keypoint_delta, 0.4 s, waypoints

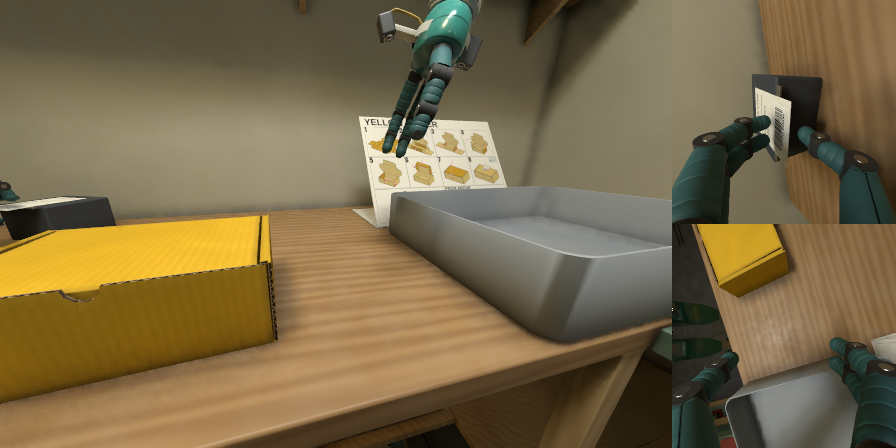R 92 -22 319, -32 94 -11, 4 13 99, 100, tips 0 -59 145, 12 58 147, -12 58 146. L -613 91 394, 16 49 86, -9 87 -48, 30, tips 0 24 145, 12 -22 146, -12 -23 146. Base. Head 0 17. Camera 169, 0 30 96, 100 0 0

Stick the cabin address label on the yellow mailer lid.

R500500500500500504500499495t500499500i500500500m500499500 L500500499500492505499507497t500496500i500504500m500504500 B500500500
